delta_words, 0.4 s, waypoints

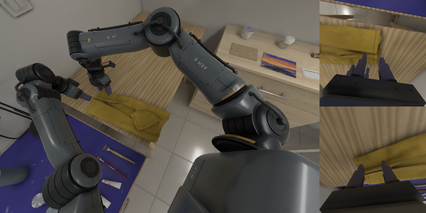R -317 518 347, -14 98 -12, 88 7 -46, 50. L -392 485 287, 11 98 19, -88 0 47, 36. Base. Head -56 65. Camera 584, 0 90 43, 100 0 0

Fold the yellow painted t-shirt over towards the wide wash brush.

R left 37 down 10 away 14 tipnear 3 ccw 8 close 14 L left 11 down 27 near 43 tipnear 2 ccw 8 tipleft 1
